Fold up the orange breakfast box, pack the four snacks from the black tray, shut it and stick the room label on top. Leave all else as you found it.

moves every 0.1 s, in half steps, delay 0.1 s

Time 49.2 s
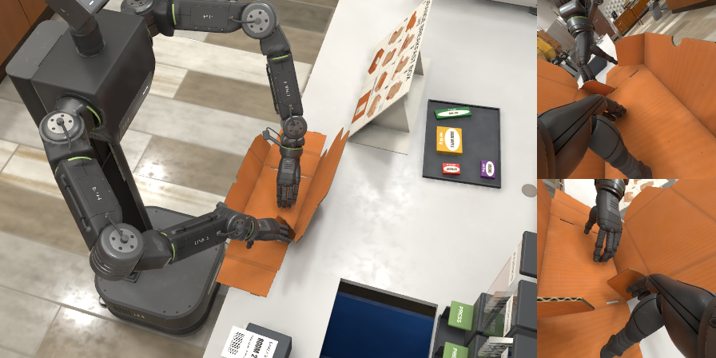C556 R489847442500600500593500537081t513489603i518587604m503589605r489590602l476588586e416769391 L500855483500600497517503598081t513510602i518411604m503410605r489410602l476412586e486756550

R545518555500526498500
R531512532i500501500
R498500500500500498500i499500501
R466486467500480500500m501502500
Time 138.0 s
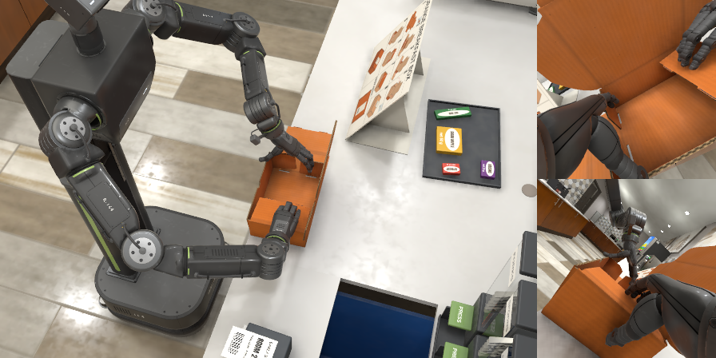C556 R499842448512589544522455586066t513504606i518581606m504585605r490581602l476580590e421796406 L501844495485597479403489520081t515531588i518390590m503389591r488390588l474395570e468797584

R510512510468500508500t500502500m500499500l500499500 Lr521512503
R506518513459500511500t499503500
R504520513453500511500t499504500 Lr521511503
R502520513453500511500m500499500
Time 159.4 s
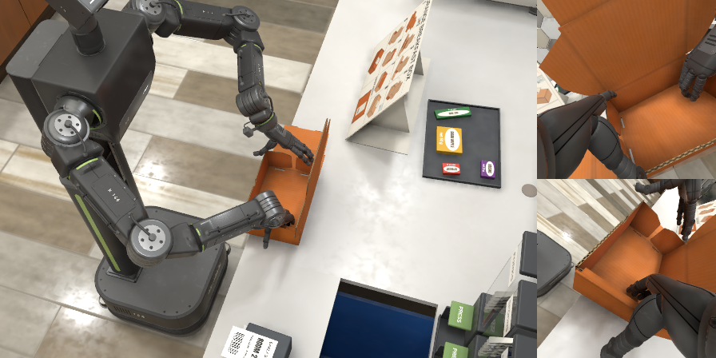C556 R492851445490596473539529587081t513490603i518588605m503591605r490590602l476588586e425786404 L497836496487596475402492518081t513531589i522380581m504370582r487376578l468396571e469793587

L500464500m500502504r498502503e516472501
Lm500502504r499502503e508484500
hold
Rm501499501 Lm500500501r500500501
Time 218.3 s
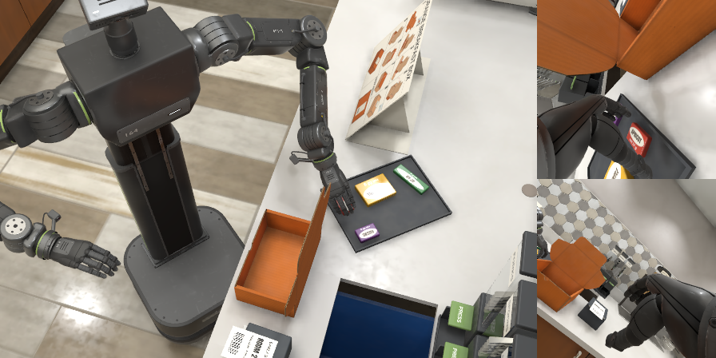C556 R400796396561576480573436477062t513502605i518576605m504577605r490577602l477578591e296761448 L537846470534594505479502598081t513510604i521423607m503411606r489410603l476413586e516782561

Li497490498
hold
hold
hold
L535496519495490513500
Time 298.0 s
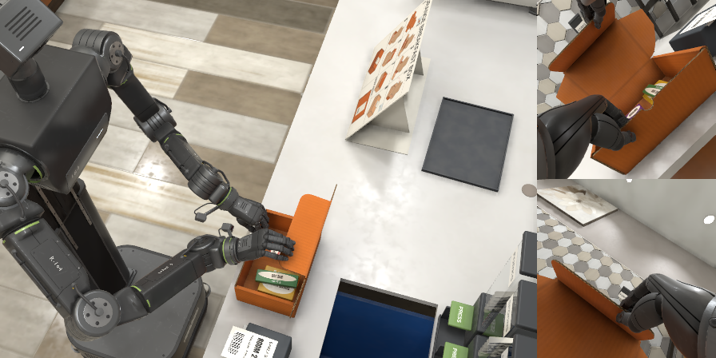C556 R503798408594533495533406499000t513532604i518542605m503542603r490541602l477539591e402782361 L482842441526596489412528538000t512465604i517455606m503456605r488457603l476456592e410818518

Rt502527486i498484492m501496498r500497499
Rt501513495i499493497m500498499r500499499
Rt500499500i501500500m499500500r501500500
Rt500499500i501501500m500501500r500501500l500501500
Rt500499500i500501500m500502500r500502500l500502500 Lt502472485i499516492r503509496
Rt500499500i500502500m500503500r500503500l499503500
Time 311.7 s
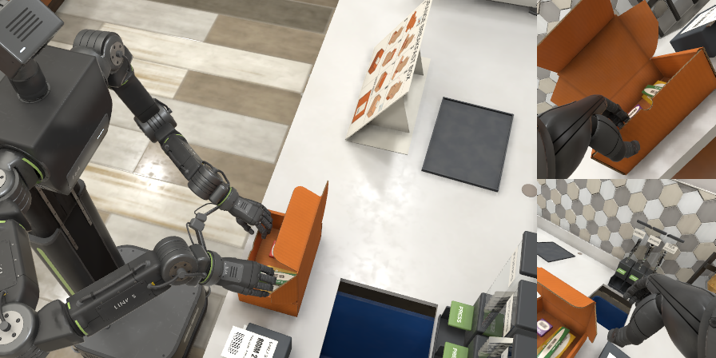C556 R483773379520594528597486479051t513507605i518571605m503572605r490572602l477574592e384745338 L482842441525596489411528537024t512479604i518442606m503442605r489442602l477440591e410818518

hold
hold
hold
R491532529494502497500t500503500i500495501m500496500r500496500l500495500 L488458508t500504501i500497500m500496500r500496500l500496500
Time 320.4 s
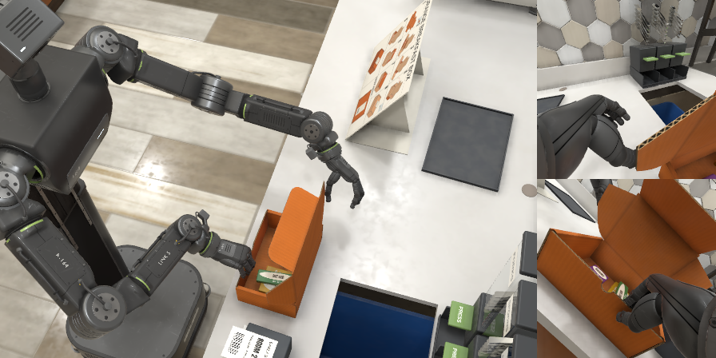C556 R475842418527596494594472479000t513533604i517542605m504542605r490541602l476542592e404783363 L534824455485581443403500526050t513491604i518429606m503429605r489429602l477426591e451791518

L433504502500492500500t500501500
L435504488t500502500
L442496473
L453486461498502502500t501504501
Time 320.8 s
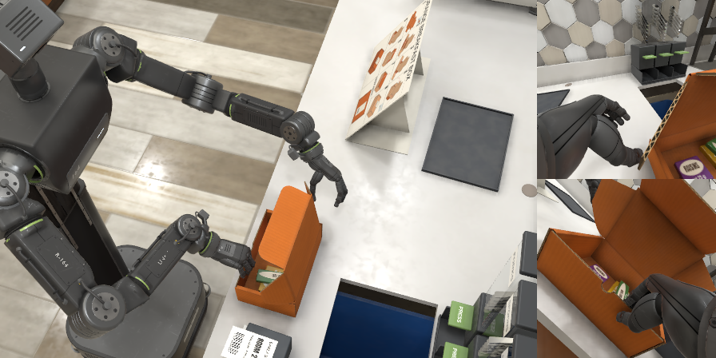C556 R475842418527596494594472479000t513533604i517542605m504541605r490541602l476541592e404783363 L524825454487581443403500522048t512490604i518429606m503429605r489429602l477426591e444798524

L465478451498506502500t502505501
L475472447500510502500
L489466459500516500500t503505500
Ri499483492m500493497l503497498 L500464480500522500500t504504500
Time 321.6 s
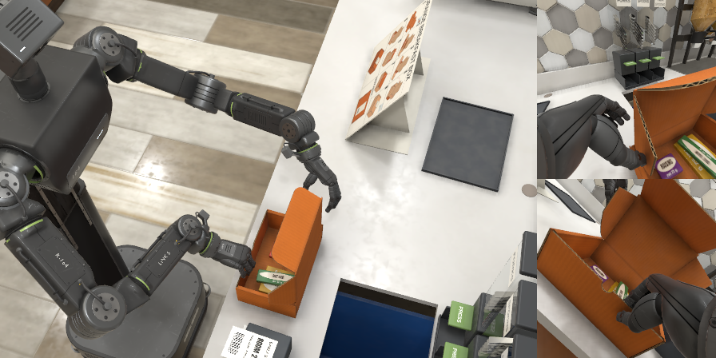C556 R475842418527596494594472479000t513533604i518543606m504542606r490541602l477542592e404783363 L522815449477581447409501541054t513495605i518429606m503429605r489429602l477426591e449793522

L532476524497518495500t502498499
L516486511
Lt499499500
Lt498499501
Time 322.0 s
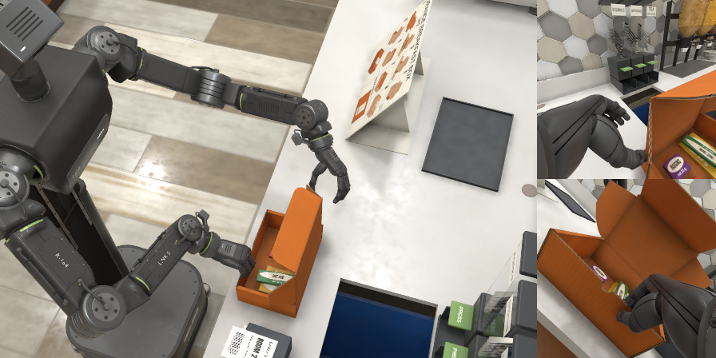C556 R475842418527596494594472479000t513533604i518543606m504542606r490541602l477542592e404783363 L526813452474581447412503548052t515493604i518429606m503429605r489429602l477426591e452789521

hold
hold
L500500500
Rt502522490i499487494m500494497l501498499
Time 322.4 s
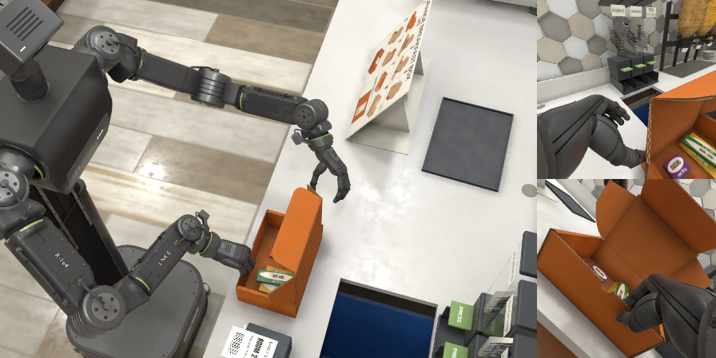C556 R475842418527596494594472479000t513533604i518543606m504542606r490541602l477542592e404783363 L526812452474581447412503548051t513493605i518429606m503429605r489429602l477426591e452789521

R498504500t501508497i500495498m500498499r500499499l500499500
R498498498t500499500i501500500m500501500r500501500l500501500
R498496498t500499500i502501500m500501500r500501500
Rt500499500i501502500m500502500r500502500l500502500
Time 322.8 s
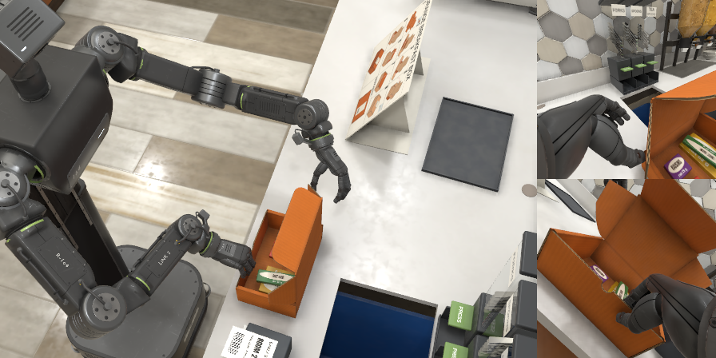C556 R475842418527596494594473479000t513531604i517544606m503543606r490542602l476543592e404783363 L526813452474581447412503548051t513492605i518429606m503429605r489429602l477426591e452789521

Rt500498500i500503500m500502500r500503500l500502500
Rt500495500i500507500m501507500r500507500l500506500
Rt500488500i500512500m500513500r500512500l500513500
Rt500490500m500512499
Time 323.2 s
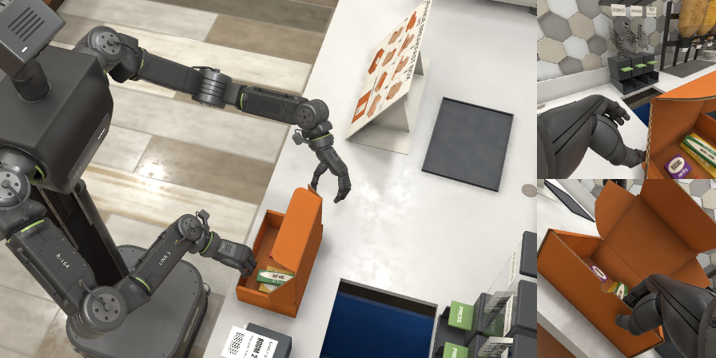C556 R475842418527596494594473478013t513525604i517551606m504550606r490550602l476550592e404783363 L526812452474581447412503548051t513492605i518429606m503429605r489429602l477426591e452789521

Rt500495501i500507500r500509500
Rm500503500l501505500
R494484501t500499500i500503499m500503500r500504500l501505500 L496498497500500498500
R486444499502500500500t500494500i500508500m500508501r500508500l500510500e500474480 L495498493501504496500
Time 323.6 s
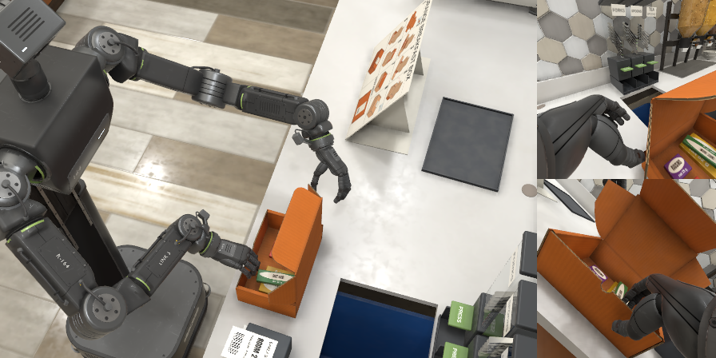C556 R475842418527596494594472478026t513520605i517558606m504558605r490558602l477558592e404783363 L526813452474581447412503548051t513492605i518429606m503429605r489429602l477426591e452789521

R484408489506498501500t500488500i500513500m500513500r500512500l500514500e495454462 L494498491499506496500
R491388470514496503500r500511500e484434444
R503384450520494504500e470426433 L495498495
R515384434524492504500e460418429
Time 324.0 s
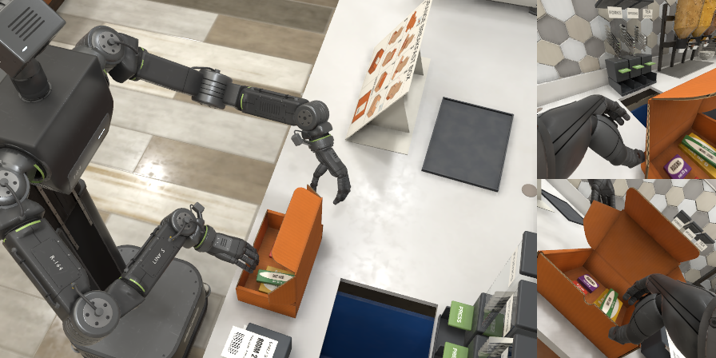C556 R474825414526597500594475478050t513509605i518571605m504571605r490571602l477573592e402774355 L526812451474581448414505550051t512492605i518429606m503429605r489429602l477426591e452789521

R520386424526490505500
R523388421528490505500
R525388421528490503500 Lt501501499
R525390421528492503500
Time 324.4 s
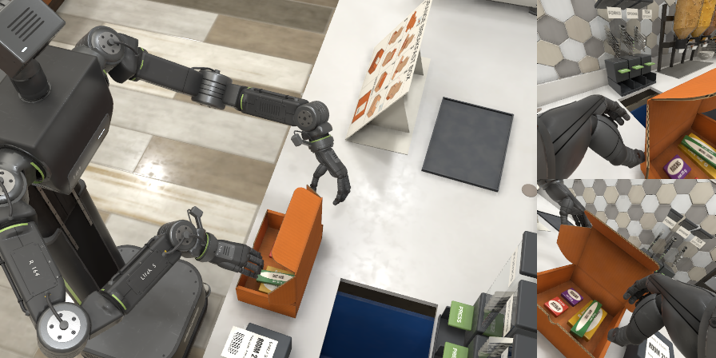C556 R478807402522596516596481480051t513508605i518571605m504571605r490572602l477573592e393761344 L526812451474581448414505550051t512492605i518429606m503429605r489429602l477426591e452789521

R529398420530490504500
R541422414533490506500
R556456411537488507500
R571502414538488505500
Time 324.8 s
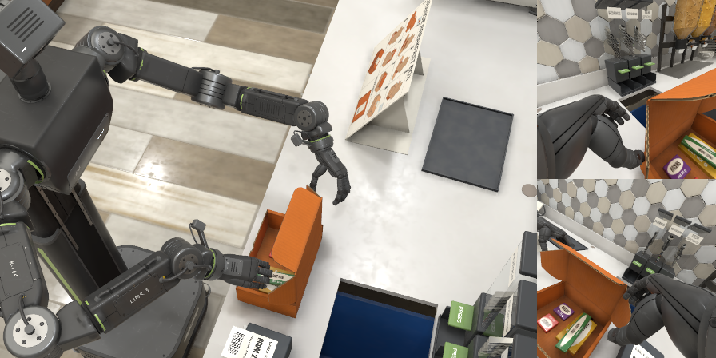C556 R484794389517592534598488484051t513508605i518571605m504571605r490572602l477573592e388752340 L526812451474581448414505550051t512493604i518429606m503429605r489429602l477426591e452789521

R578538421538490503500 Lt501501501
R578562433534492502500
R570570452528494503500
R554568486520496502500
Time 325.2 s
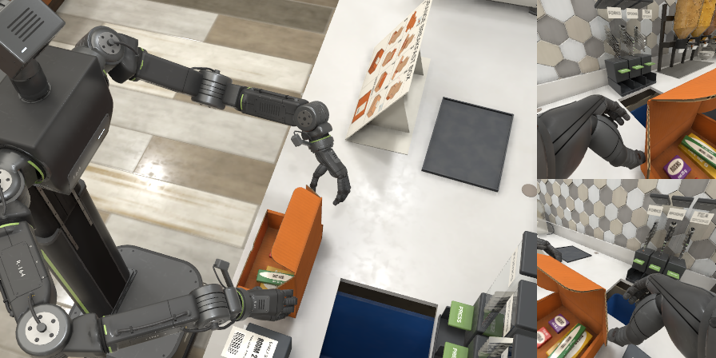C556 R497801377512584553599494488051t513508605i518571605m504571605r490572602l477573592e395758344 L526812451474581448414505550052t513493605i518429606m503429605r489429602l477426591e452789521

R537564519512496500500e549544544 Lt500499500
R524556543e540530536
R515546550
R507528536
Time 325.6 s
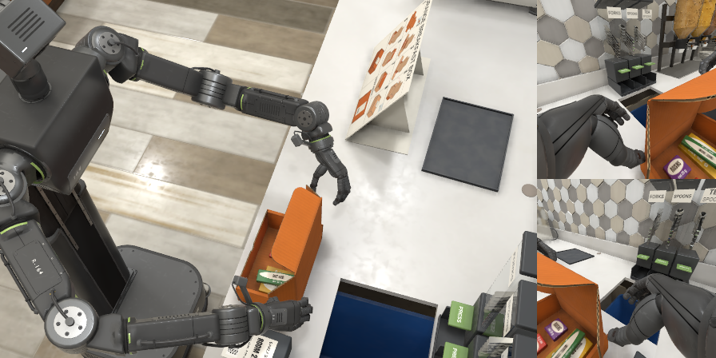C556 R503810380511581558599494489051t513508605i518571605m504571605r490572602l477573592e400763349 L526812451474581448414505550051t513493605i518429606m503429605r489429602l477426591e452789521

hold
hold
hold
R497498504t500499500
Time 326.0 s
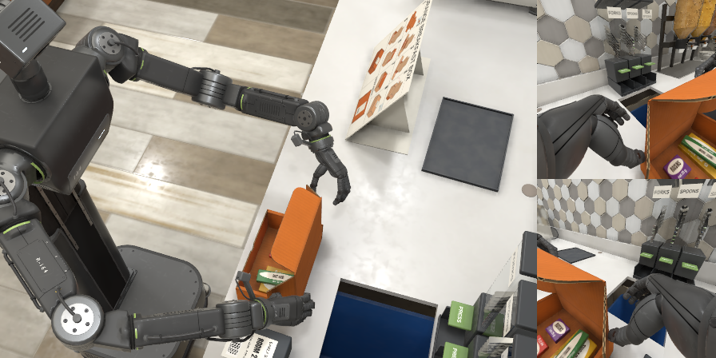C556 R503813383511581558599494489051t513508605i518571605m504571605r490572602l477573592e402765351 L526812451474581448414505550051t512492605i518429606m503429605r489429602l477426591e452790521

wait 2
Rt500500499 L498500502
R497498504
L497500504
hold
Rt500500501
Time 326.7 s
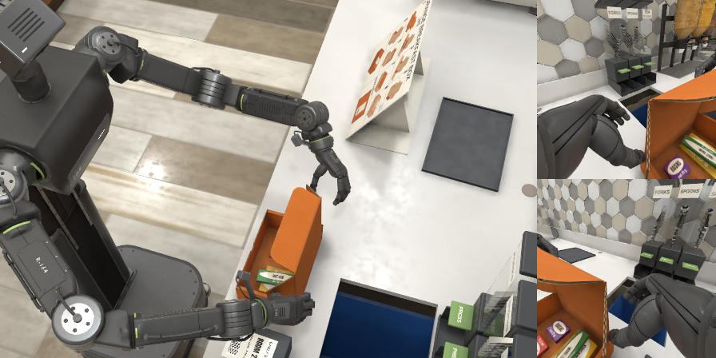C556 R504813384511581557599494489051t512508604i518571605m504571605r490572602l477573592e402765351 L526813451474581448414505550051t513492605i518429606m503429605r489429602l477426591e452790521

hold
Rt501500501
R497498504 L496498499
R493500515500496500500 L487498492500506498500
R490500531500488500500 L475500481500512498500
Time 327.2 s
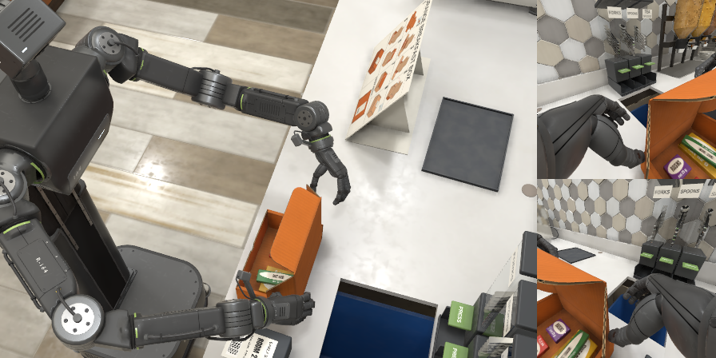C556 R504813384511581558599494489051t512507605i518571605m504571605r490572602l477573592e402765351 L525813451474581448414505551051t512492605i518429606m503429605r489429602l477426591e452790521

R488500544498484500500 L464500473500516500500
R489498549498484500500 L461500468500516500500
R494498552 L464500463500512500500
R498498553500494500500 L469498460
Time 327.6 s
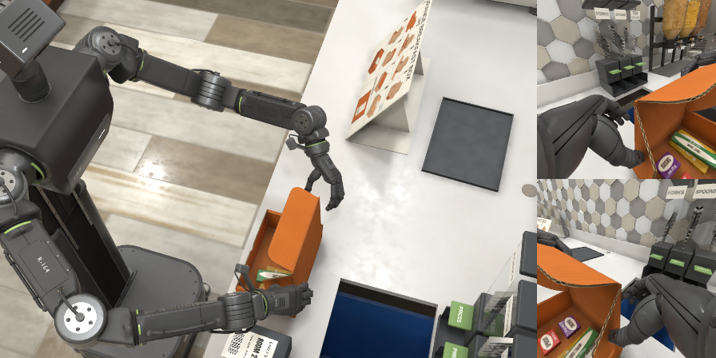C556 R502813391506582557600494498051t511507605i518571605m504571605r490572602l477573592e403766352 L520813446470582451419505558051t511493605i518429606m503429605r489429602l477426591e451791520

R500498543t503500500 L478498467t502500500e503498486
L485498481t503500500
Rt504500499
L494498499500500500500t504499500
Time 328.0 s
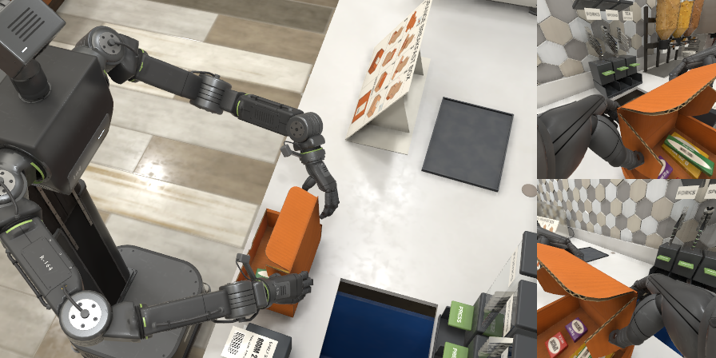C556 R503813396505582558600494499052t511507604i518571605m504571605r490572602l477573592e405765353 L518813442470582451420505559052t511494604i518429606m503429605r489429602l477426591e451791519

Rt504501500
Rt505501500 Lt504498500
hold
Rt505502501 Lt504499500
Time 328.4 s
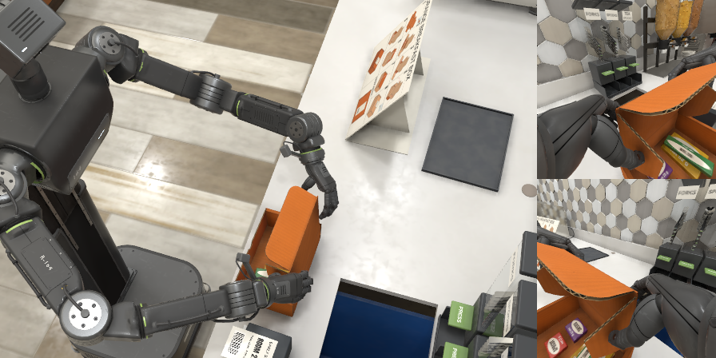C556 R502813396505582558600494499052t512506604i518571605m504571605r490572602l477573592e405765354 L517813442469582451420505559051t512493604i518429606m503429605r489429602l477426591e451791519

Lt504499500
hold
Rt504502500
hold
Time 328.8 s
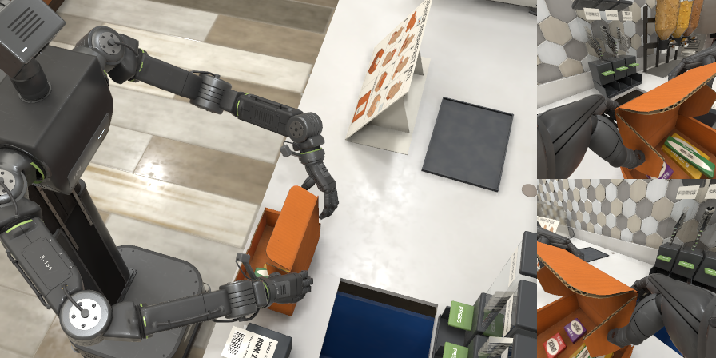C556 R502813396505582558600494499052t513507605i518571605m504571605r490572602l477573592e405765354 L517813442469582451420505559051t513493604i518429606m503429605r489429602l477426591e451791519

R493500503499500496500 L493502503499500496500t504499501
R480506506493500482500 L480506506495500483500
R468510510489500471500t503501500 L467510512489500470500
R457514514487502463500 L457514514487500461500
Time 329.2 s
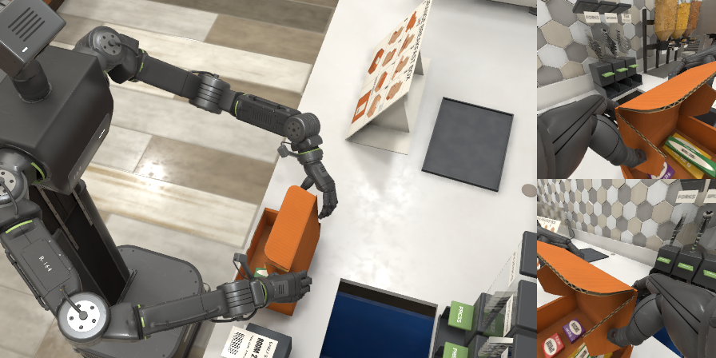C556 R501814397511583555599487499051t515508604i518571605m504571605r490572602l477573592e402766351 L516814442476583450420513559051t515493605i518429606m503429605r489429602l477426591e448794522

R452514515487502459500t501501500 L452514515485500459500t501499500
R452516519488500457500t500501500 L453516513485500459500
R453516522490498457500 L455518514485500459500t500499500
R456520520488498457500 L459522515485500459500
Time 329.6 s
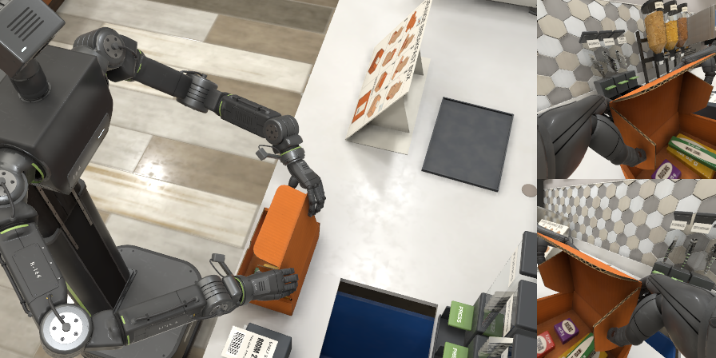C556 R495816398529582549594467500050t514508604i518571605m504571605r490572602l477573592e395768348 L510816444493582444425533558051t515492605i518428606m503429605r489429602l477426591e440800528

R459522515488498457500t500500501 L461524515485500459500t499500500
R462526509486500457500 L463528513486500457500
R466530508486502457500 L467530514484502456500i500501499
R469534504486504457500t501500500 L471532513484502456500i500502499
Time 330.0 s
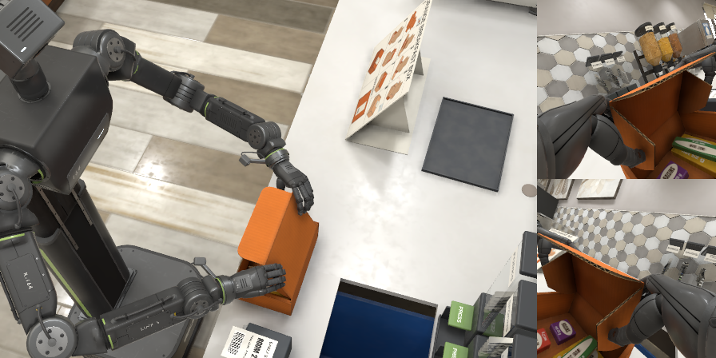C556 R489820401550576543582443506051t512508605i517571605m504571605r490572602l477573592e380788352 L504820446514576436438557554051t513492605i518428605m503429605r489429602l477426591e428806535

R469536500487506459500t501498500r500499500 L476534518485502459500t500497500i500501500m500501500r500503500l500504500
R469534492487506461500t501505500i500497500m500498500r500494500l500495500 L483534523487500463500t500491499i500504500m500503499r500505500l500505500
R472530487490506468500t501507500i500496500r500501500l500497500 L491528527490500468500t500487499i500507501m500504500
R480520488492504478500t501508499i500495500m500498500r500496500l500496499 L494518519492500478500t500492499i500506500m500502500
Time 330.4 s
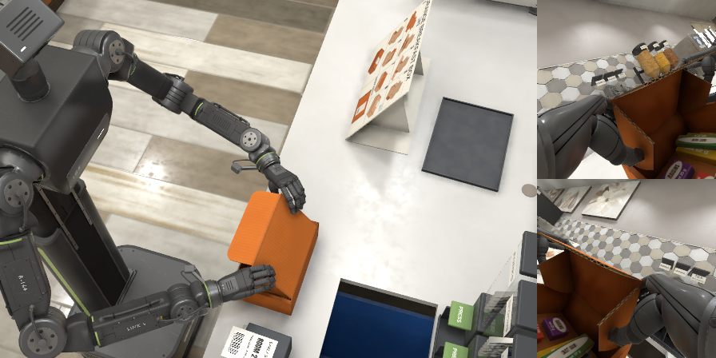C556 R484824400566565537567427509048t513510605i518571605m504570605r490569602l477569592e370800360 L501825450528566431453573550045t512486604i518427605m503431605r489433602l477431592e419811534

Rt500509499i500493500m500497500r500496500l500497499 Li500507500m500503500r500504500l500504500
Rt501509499i500492500m500496500r500493500l500496500 Lt501499500m500503500r500505500l500505500
R498502500t501505499m500496499r500495500l500496500 Lt501500500
Rt501502500m500496500r500495500l500495500 Lt501501500
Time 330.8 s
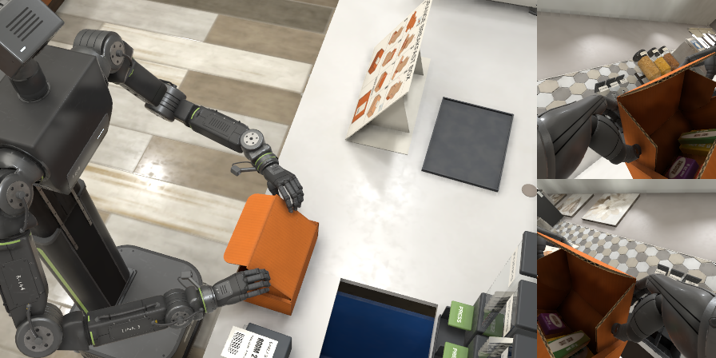C556 R483826399570563535564424510038t512517604i518568606m504566605r490563602l477565592e368802362 L501826451532563429456576548039t512484604i518430605m503434605r489438602l477436592e416813532

Rt501500500r500496500l500496500
hold
Rt501500500 Lt501500500i499502500
Rt501499500 Lt501501500
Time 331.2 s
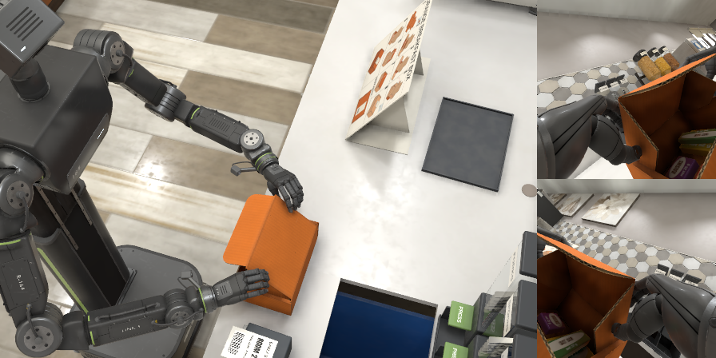C556 R483826399570563535564424510037t512516604i518567606m504564605r490559602l477561592e368802362 L501826451532563429456576548040t512486604i518432605m503435605r489438602l477436592e416813532

R497496495t501498500i500497499
R488480469 Li500501500
R478464443
R478466445t500497500i500501500m500503500r500508500l500507500
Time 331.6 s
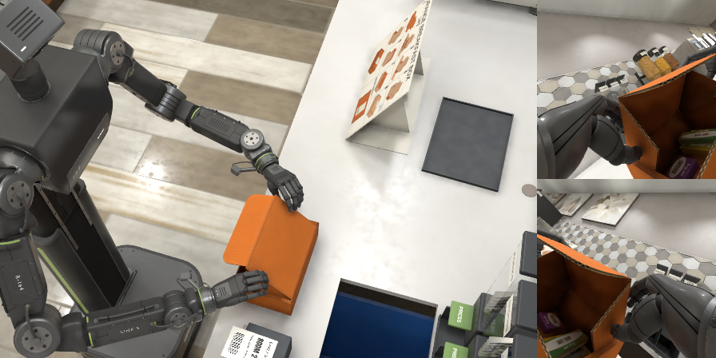C556 R482824395570563535564424510037t513514604i518565605m504563605r490559602l477561592e367799358 L502826451532563429456576548041t512486604i517431605m503435605r489438602l477436592e416813532

Rt500493500i500506500m500508500r500511500l500512500
Rr500511500
Ri500504500
hold
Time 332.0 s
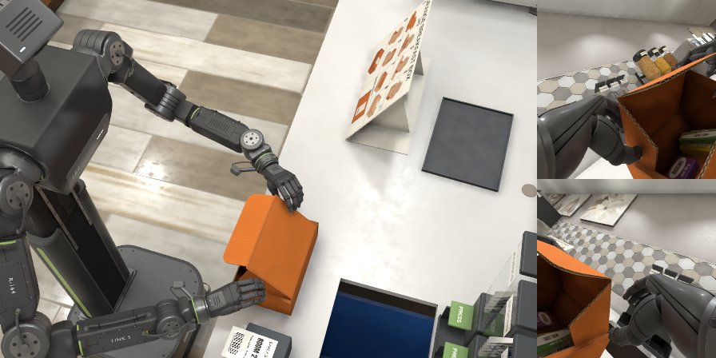C556 R480821391570563535564424510050t513508604i518570605m504571605r490571602l477573592e365796355 L501826451532563429456576548041t512487604i517431605m503435605r489438602l477436592e416813532

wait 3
R498498500
hold
hold
R500494502
R507476507499498504500
R515446515499498508500
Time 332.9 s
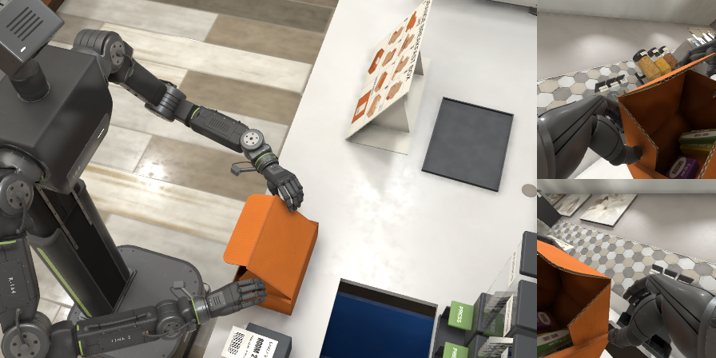C556 R481821391569563535564424510051t513508604i518571605m504571605r490572602l477573592e366796355 L501826451532563429456576548041t512487604i517431605m503435605r489438602l477436592e416813532

R522410524495496513500
R518380532492498521500
R504364535487500526500e550402442
R480366531484506532500e540386438
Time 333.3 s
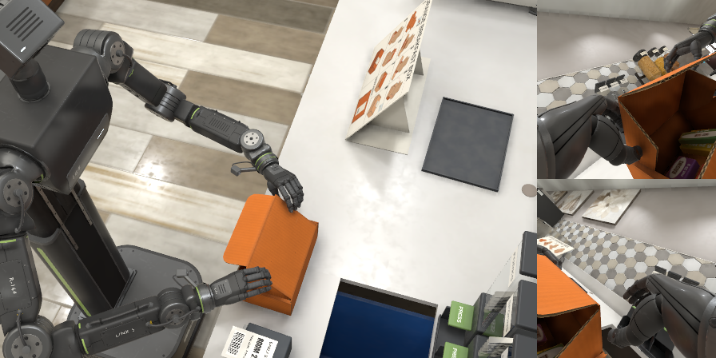C556 R484806395563570534570430513051t513507604i518571605m504571605r490572602l477573592e372786348 L501826451532563429456576548041t512487604i517431605m503435605r489438602l477436592e416813532

R459382523480510533500e529382444
R445406510480514531500e515390454
R443430501481514525500e504408466
R454454497486512518500e500434478
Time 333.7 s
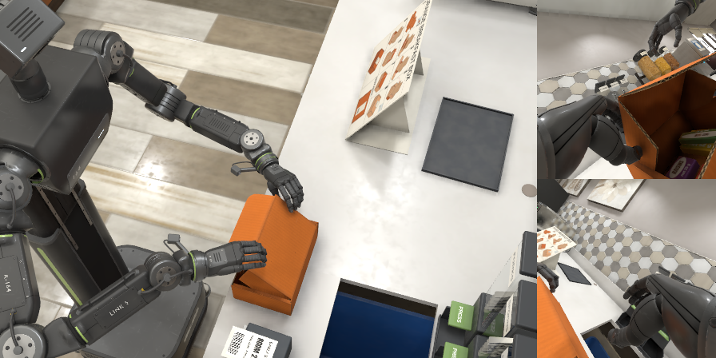C556 R478788398552583522582445515051t513507604i518571605m504571605r490572602l477573592e375768340 L501826451532563429456576548041t512487604i517431605m503435605r489438602l477436592e416813532

R472474499492506511500
R486490499
hold
R498498502500500502500
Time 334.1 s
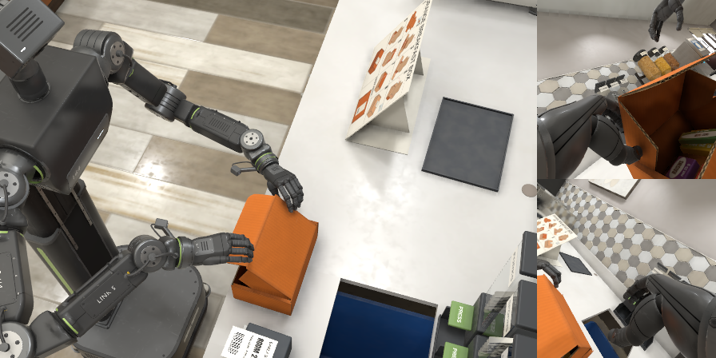C556 R473784397547587516586451514051t513507604i518571605m504571605r490572602l477573592e375763338 L501826451532563429456576548041t512487604i517431605m503435605r489438602l477436592e416813532

R498498502
hold
L504502501502498502500
L522514494502498509500
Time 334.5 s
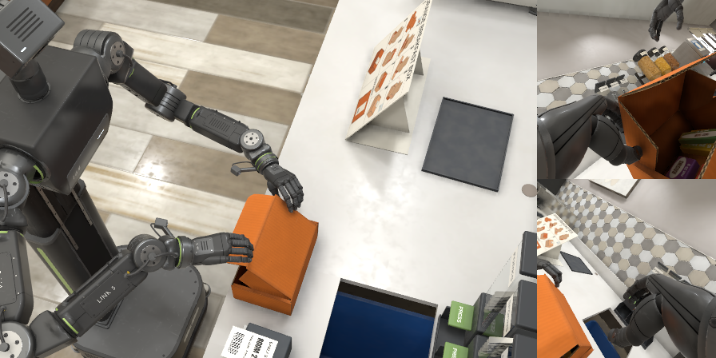C556 R473784397546587516586451514051t513507604i518571605m504571605r490572602l477573592e375763338 L501826451532563429456576548041t512487604i517431605m503435605r489438602l477436592e416813532

L536526491504498513500
L532536490504498511500
L520538494
hold
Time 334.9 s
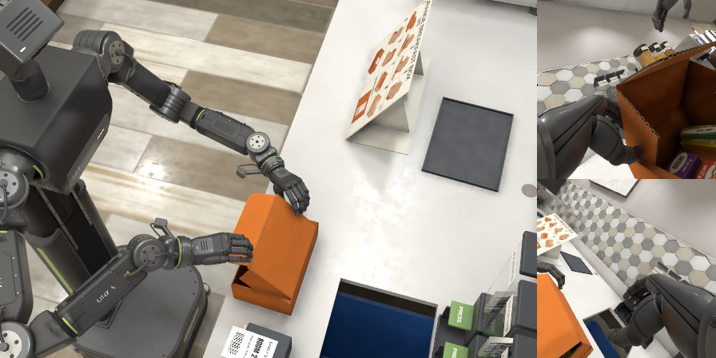C556 R473784397546587516586451514051t513507604i518571605m504571605r490572602l477573592e375763338 L506830449529566431451572549042t512487604i517430605m503434605r489438602l477436592e421812528

R498504512 L498516500
R504518543497502507500
R514536578493504513500 L500510500
R520546601491506517500 Lt500505501
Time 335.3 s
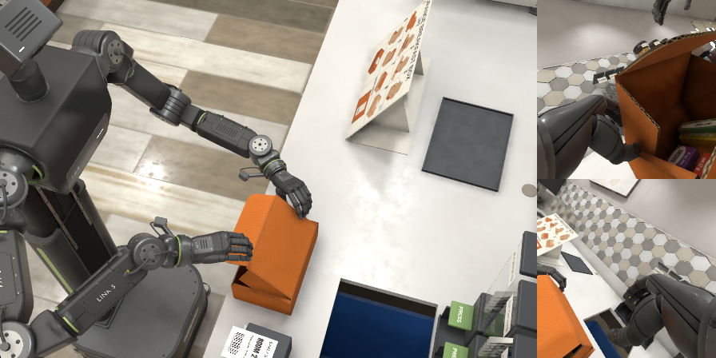C556 R473786400545588515587453514051t513507604i518571605m504571605r490572602l477573592e380766340 L507832449529566431451572549039t513482603i518428605m503432605r489438602l477436592e421813527

R518548611488506518500
R517548613488506518500
R515548613490504519500e601534580
R516548611490506519500e597528588
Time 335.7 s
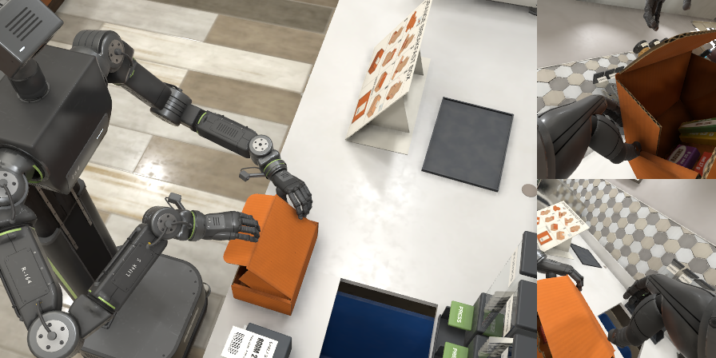C556 R476794418536593509592463513051t513507604i518571605m504571605r490572602l477573592e397774352 L507832449529567431451572549039t514481603i518428605m503432605r489438602l477436592e421813528

R516550599491504517500
R520558565
R521562530498502502500
R513556505501502486500
